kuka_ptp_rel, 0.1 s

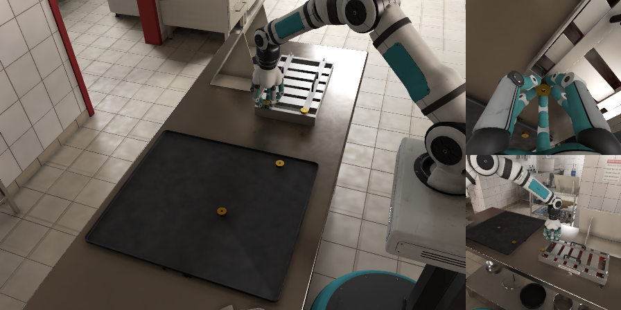R joints 33 50 77 0 53 159, 603 -346 62, 0 0 -100, -98 21 0, 23, tips 0 -20 146, 20 -6 147, 12 15 147, -12 16 147, -19 -6 146. Torso joints 742. Base. Camera 273 784 933, 28 -67 -69, -94 -35 -4

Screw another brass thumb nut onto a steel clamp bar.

PTP_REL {A1 0.01, A2 0.17, A3 -0.35, A4 0.03, A5 0.47, A6 -11.42}
GRIP(24.0)
SET_thumb({thumb_x 0.0, thumb_y -1.5, thumb_z 0.5})
SET_middle({middle_x 0.1, middle_y 1.0, middle_z 0.4})
SET_ring({ring_x -0.9, ring_y 0.5, ring_z -0.4})
SET_little({little_x -0.7, little_y -1.0, little_z 0.5})
